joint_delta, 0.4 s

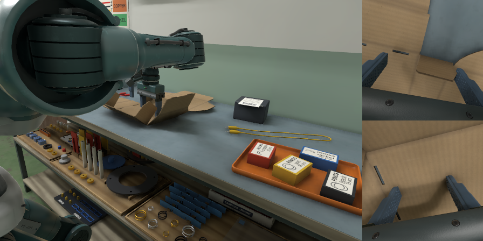R joints 90 -3 -101 66 -85 80 -109, 486 74 15, 0 0 -100, 5 100 0, 75. L joints 97 32 -106 65 101 -81 -61, 587 234 56, 1 0 -100, 100 -5 1, 110. Torso joints 321. Base. Camera -111 -560 307, 73 59 -34, 64 -77 4

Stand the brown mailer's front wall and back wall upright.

R487499493494496489493501 L528508514512542403502500 T499 B500500500
